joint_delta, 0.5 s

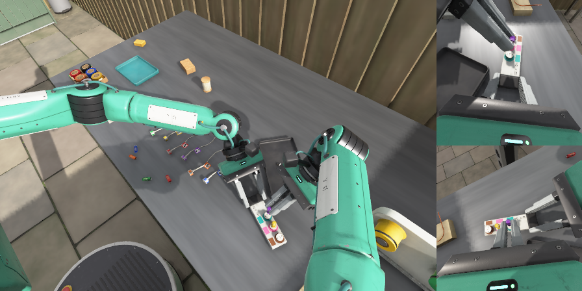R joints 88 46 -105 70 -55 104 47, 572 -348 883, -62 27 -73, 41 91 -1, 9. L joints 71 -9 -85 52 -68 59 -67, 578 -288 836, -29 -67 -68, -91 41 -1, 39. Torso joints 591. Camera 349 -451 1457, 38 46 -80, 68 -73 -9

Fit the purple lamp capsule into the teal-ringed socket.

R487499501493505495494491 L500500500501500499500461
